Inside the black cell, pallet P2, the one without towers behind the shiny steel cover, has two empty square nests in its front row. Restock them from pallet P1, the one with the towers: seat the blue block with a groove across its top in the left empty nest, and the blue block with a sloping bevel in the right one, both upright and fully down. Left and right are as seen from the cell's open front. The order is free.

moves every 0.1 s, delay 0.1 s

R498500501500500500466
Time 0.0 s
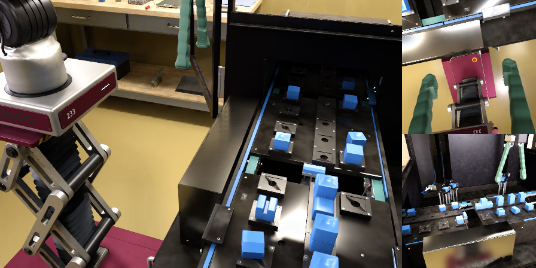C533 R498554400500600500470500405096e422458441

R500502497
R502507492500499499500
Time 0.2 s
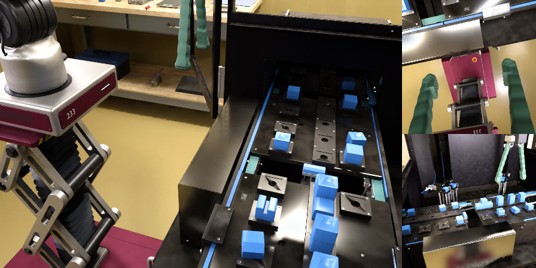C533 R498554400500600500470500405088e422458441

R505515484499498497500
R509523476499497496500
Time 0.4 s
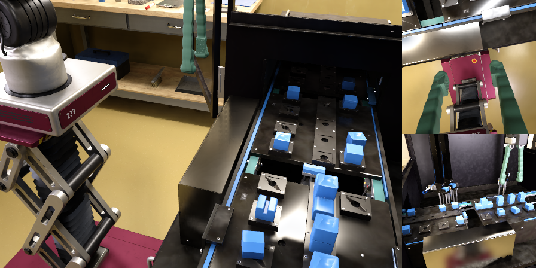C533 R500558396501600500471500404062e425459439

R512529470499496495500
R514532466499495495500
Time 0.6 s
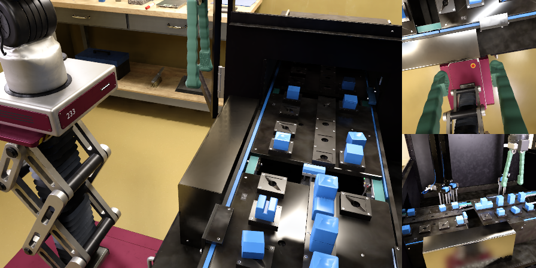C533 R503564389505600500474501403062e429462434

R513532466499495495500
R513532467498496494500
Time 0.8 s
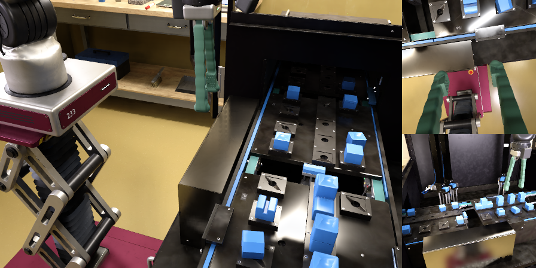C533 R506572382508600500478501403062e433466429

R513533467498496494500
R514533466498495494500
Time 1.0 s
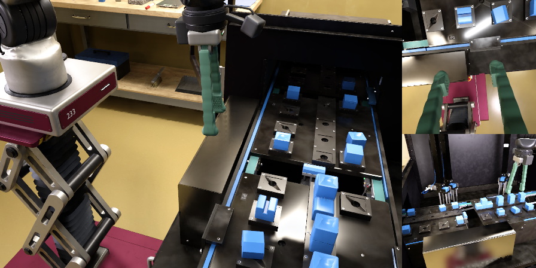C533 R509579375511599499481501402062e437470423

R514534466498495494500
R514534466499496494500
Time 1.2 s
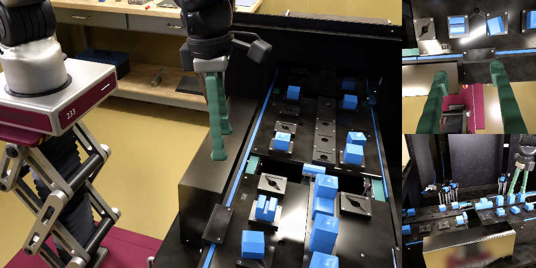C533 R513587367515599499485501401062e440475416

R514533467499496494500
R513534469498496494500
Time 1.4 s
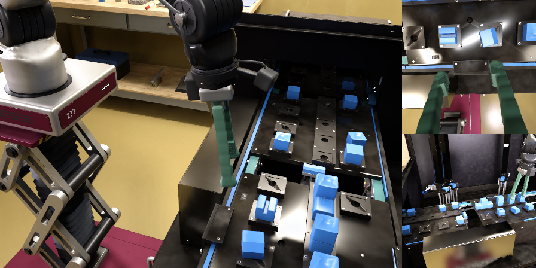C533 R516594360519598499488501401062e443482409

R513536473498496494500
R513536478499496495500
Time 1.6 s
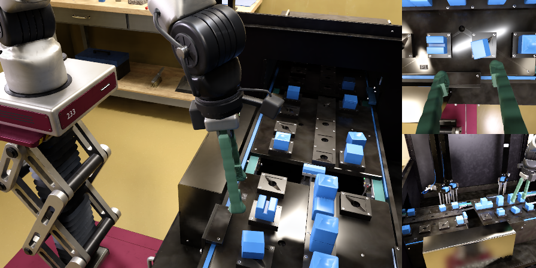C533 R520602353522597499491501400062e445489402

R510530485499498496500
R506522492499499497500
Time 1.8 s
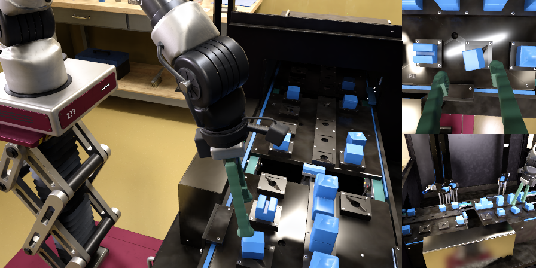C533 R522610349525597499493501400062e446495398

R502511498
R500504500
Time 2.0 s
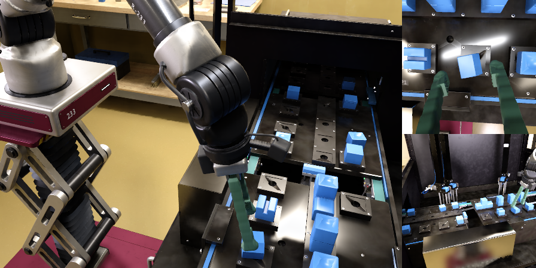C533 R523612349525597499493501400062e447497397

hold
hold
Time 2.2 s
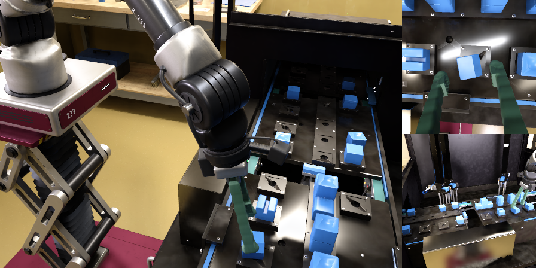C533 R523613349526597499493500400062e447498396

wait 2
R498498501
R497498501
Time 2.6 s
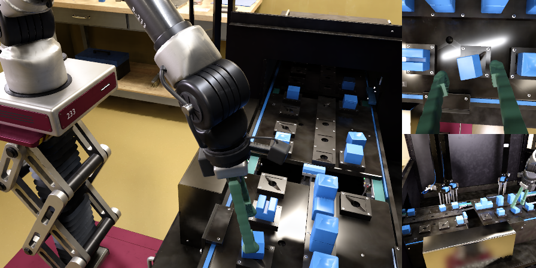C533 R523613349526597498493500400062e447498396

R497498501
hold
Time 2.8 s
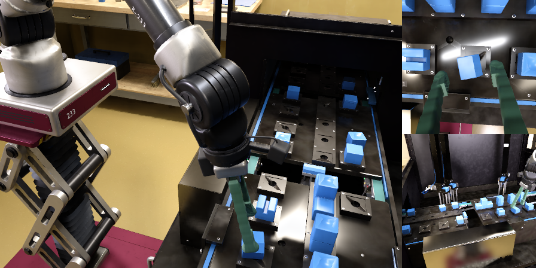C533 R523613349526597498493500400062e447497396

hold
R498499501
R499500501
R501506500
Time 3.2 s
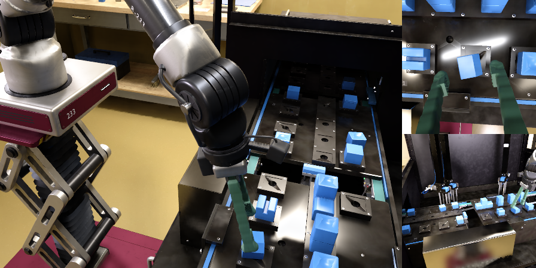C533 R523613349526597498493500400062e447497396

R504514499500501500500
R505517499
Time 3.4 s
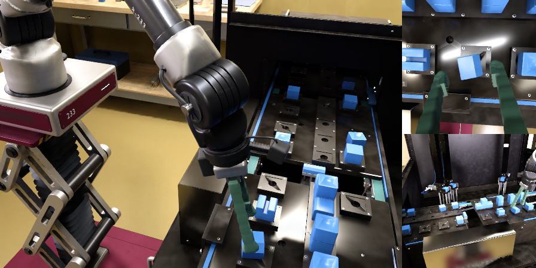C533 R524615349526597498493500400062e448500396

R504516500499501500500
R501511500
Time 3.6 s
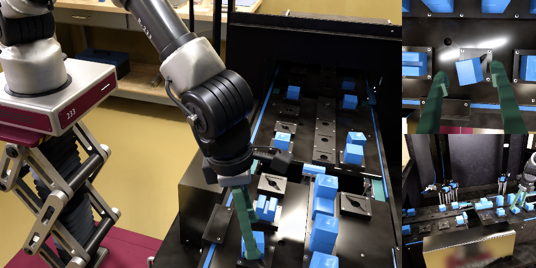C533 R525618348526597498492500400062e449501395

R499507500500501500490
R499503500
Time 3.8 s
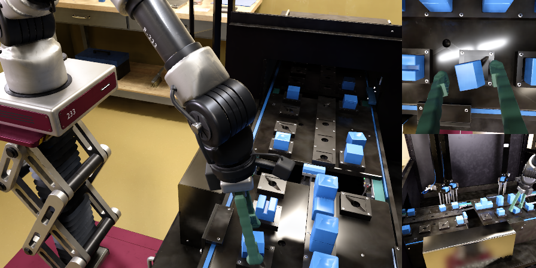C533 R526621348525597498492500400062e451504395

R499502500
R498500501
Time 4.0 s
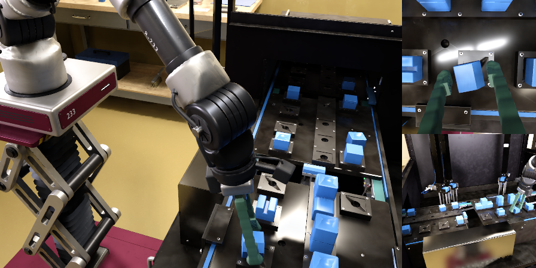C533 R526622348525597498491500400052e451504395

hold
hold
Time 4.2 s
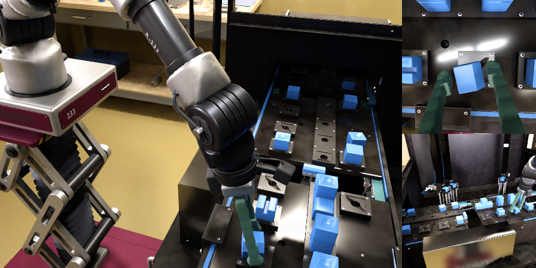C533 R526622348525597498491500400052e451504395

R498499500500500499474
hold
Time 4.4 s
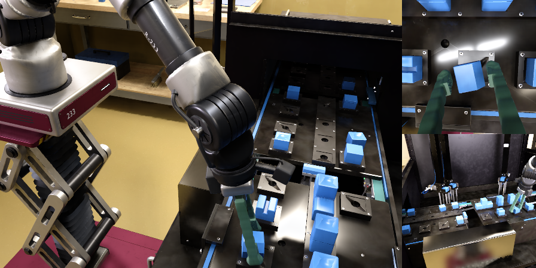C533 R526622348525597498491500400052e451504395

hold
R498499501500500500500
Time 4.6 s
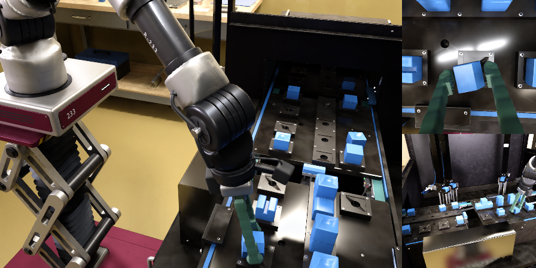C533 R526622348526597498491500400037e451504395

hold
hold
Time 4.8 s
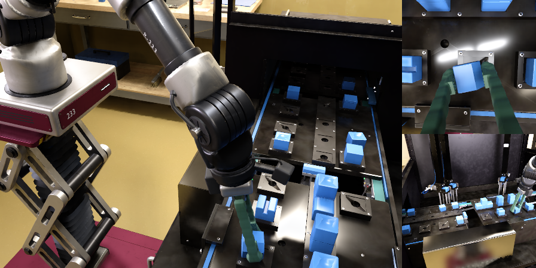C533 R526622348526597498491500400036e451504395

hold
R499490501
R499480503
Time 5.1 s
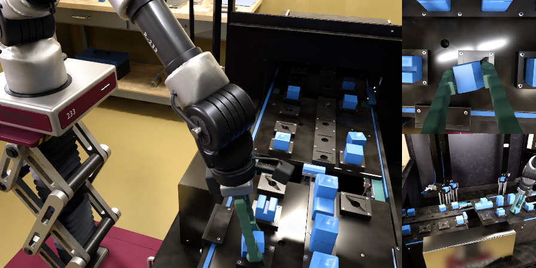C533 R526622348526597498491500400036e451504395

R503471514500501500500
R508469527500502500500
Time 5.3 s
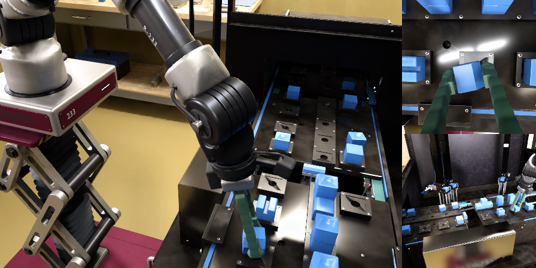C533 R526617349526597497491500400036e450499398

R512478541500502500500
R515490549500503500500
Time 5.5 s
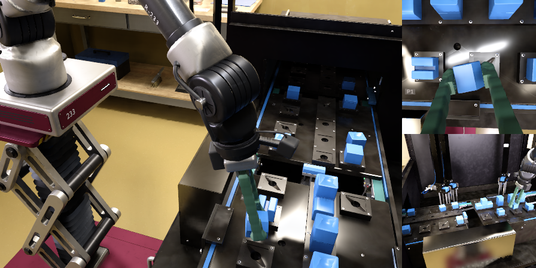C533 R529610356526596497489499401036e451494404

R517497552500503500500
R517498553500503500500
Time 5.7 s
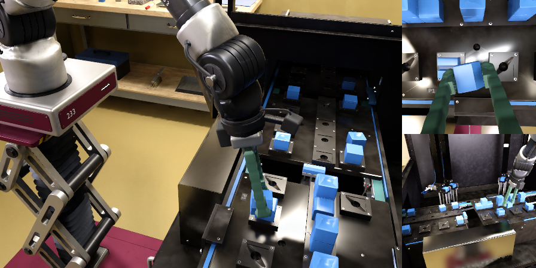C533 R532609364526596496488499401036e452492407

R516499553500503500500
R516499552500503500500
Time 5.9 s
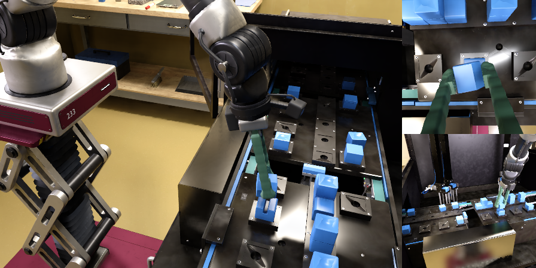C533 R537609379526596495485499401036e457489419

R517499553500503500500
R517499553500503500500
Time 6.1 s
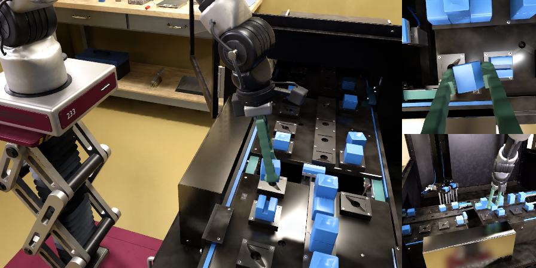C533 R540609390526596495483499402036e460487427

R516499552500503500500
R517498552500503500500
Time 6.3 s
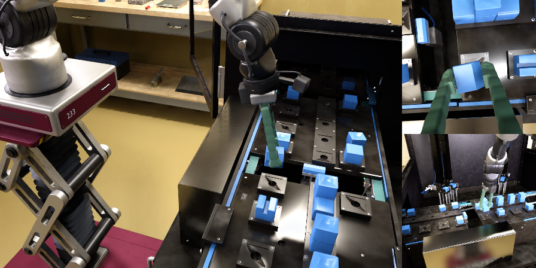C533 R544609402526597494480499402036e463487435

R517498553500503500500
R517499553500503500500
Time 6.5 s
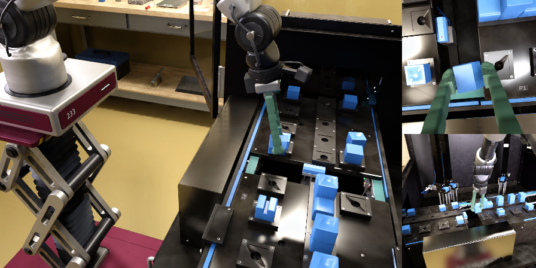C533 R548609413525597494478499402036e465487443

R516499552500503500500
R516499552500503500500
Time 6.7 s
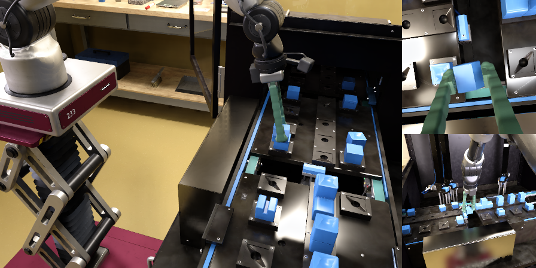C533 R552609425525597493476499403036e467488451

R516501552500503499500
R516504552500503499500
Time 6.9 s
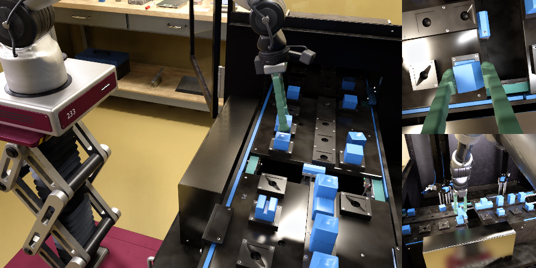C533 R556609436525597493473499404036e469490459

R514513547499503499500
R511522537499502499500
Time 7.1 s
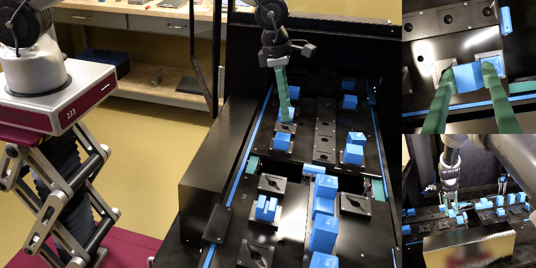C533 R560611447525597492471499404036e471494467

R506524522500501499500
R501520507
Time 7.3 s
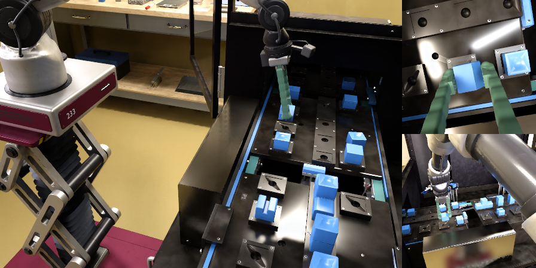C533 R562617454525596491470499405036e474499471

R498511500
hold
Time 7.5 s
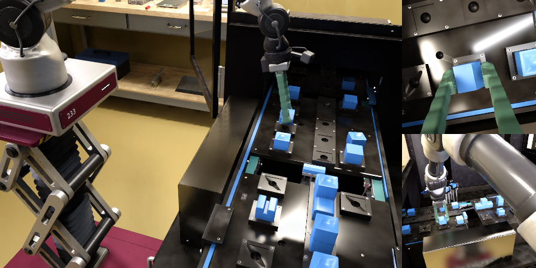C533 R562621455525596491470499405036e475500471

hold
hold
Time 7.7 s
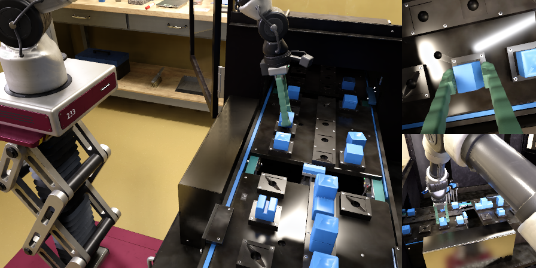C533 R562621455525596491470499405036e475500471

R498501499500501501500
R499504499500501502500
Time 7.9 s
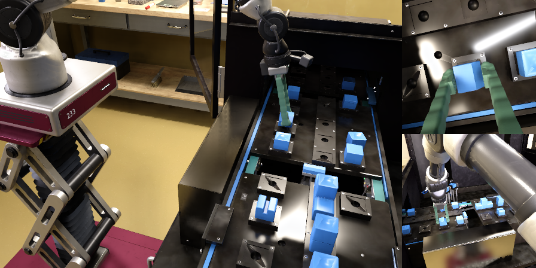C533 R562621455525596491469499405036e475501471

R499505500
R499504500
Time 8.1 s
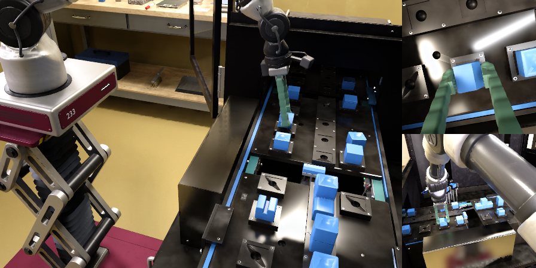C533 R563622455523597491469499405036e476502470

R498503500
R498502500
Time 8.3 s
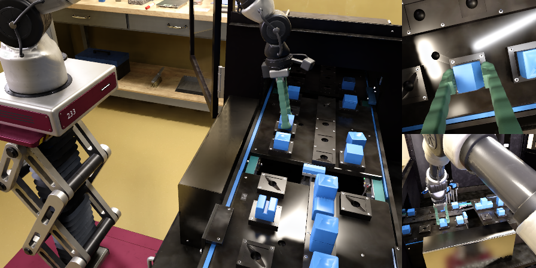C533 R563623454523597491469499405036e476503470

hold
hold
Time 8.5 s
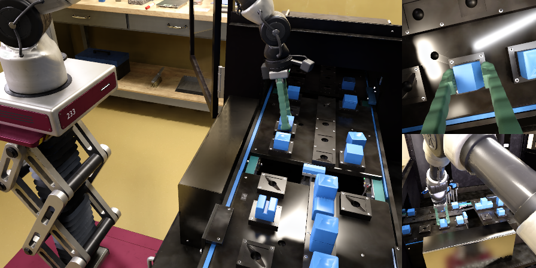C533 R563624454524597491469499405036e476503470

hold
R498500501500500500526
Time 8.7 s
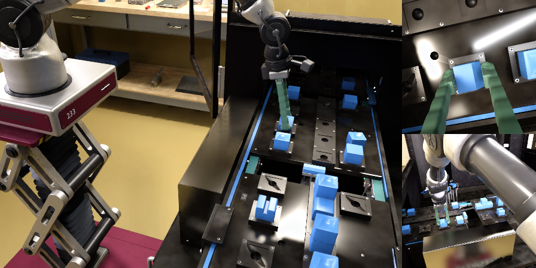C533 R562624454523597491469499405036e476503470

hold
hold
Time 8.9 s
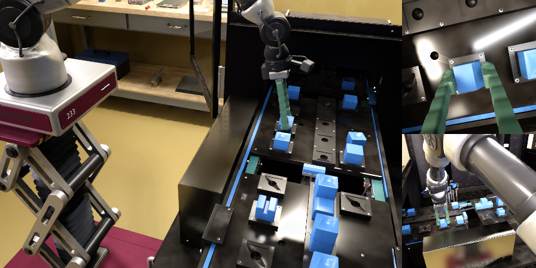C533 R562624454523597491469499405045e476503470

hold
hold
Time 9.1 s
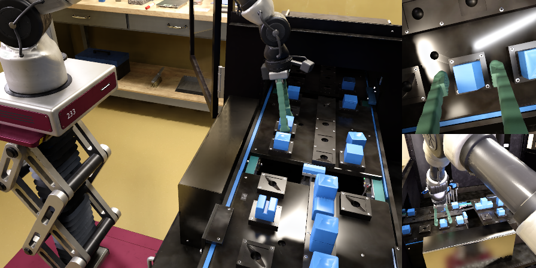C533 R562624454523597491469499405062e476503470

hold
R499491500
R498481499
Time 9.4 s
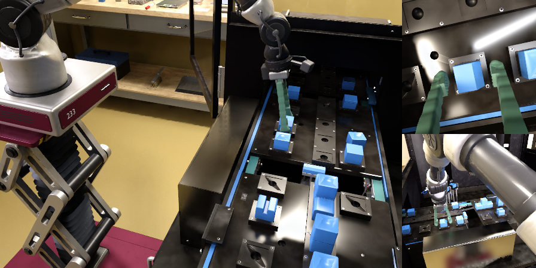C533 R563623454523597491469499405062e476502470

R495470492
R491467482
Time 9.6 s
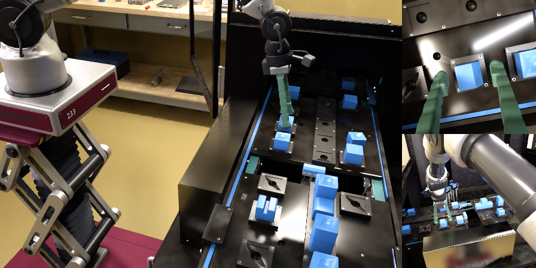C533 R562617453523597491469499405062e474498469

R487474467e500497478
R483487456
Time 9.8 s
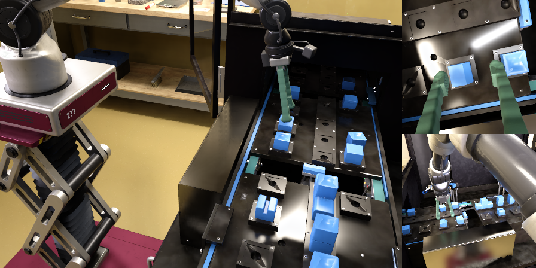C533 R559611446524597491469499405062e471493466

R481495452
R481498451
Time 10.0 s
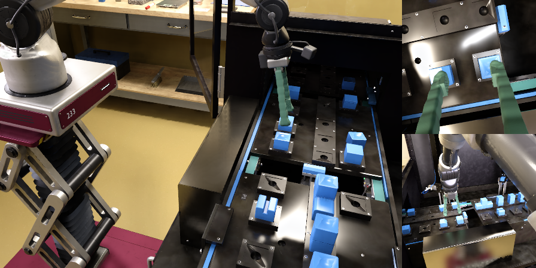C533 R556610436524597491469499405062e469491459

R480499451
R480499452
